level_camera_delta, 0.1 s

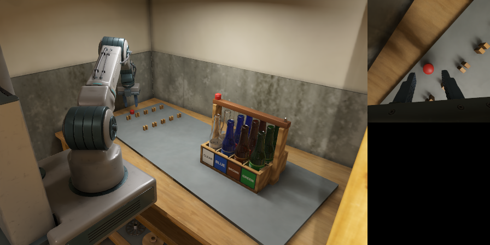R -285 555 1347, 1 98 20, 100 0 -2, 46. Base. Camera 1477, 0 44 90, 100 0 0

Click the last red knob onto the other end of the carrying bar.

R500533507500500500500 B500500500
